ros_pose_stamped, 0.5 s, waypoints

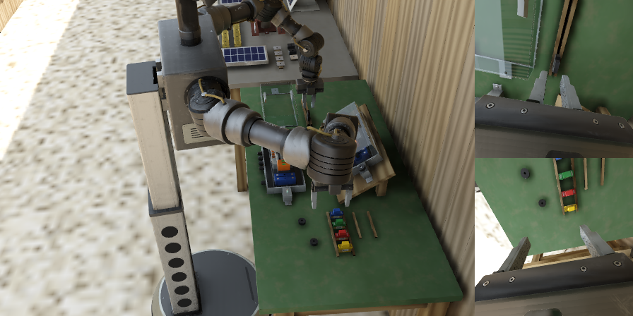R 397 -349 227, 0 0 -100, 99 -12 0, 89. L 534 362 93, 0 0 -100, 99 -13 0, 25. Base. Camera -2 -1370 1329, 9 76 -65, 98 -17 -5
right_pose: {position: {x: 0.3971, y: -0.3489, z: 0.2274}, orientation: {x: 0.750, y: 0.662, z: 0.000, w: 0.000}}
right_gripper: {position: 0.0894}
left_pose: {position: {x: 0.5338, y: 0.3624, z: 0.0935}, orientation: {x: -0.750, y: -0.661, z: 0.003, w: 0.000}}
left_gripper: {position: 0.0247}
base: {forward: 0.0000, left: 0.0000, turn_left: 0.000}

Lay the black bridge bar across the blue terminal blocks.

right_pose: {position: {x: 0.3969, y: -0.3496, z: 0.2270}, orientation: {x: 0.750, y: 0.662, z: 0.000, w: 0.000}}
left_pose: {position: {x: 0.5385, y: 0.3683, z: 0.0861}, orientation: {x: -0.749, y: -0.662, z: 0.000, w: 0.000}}
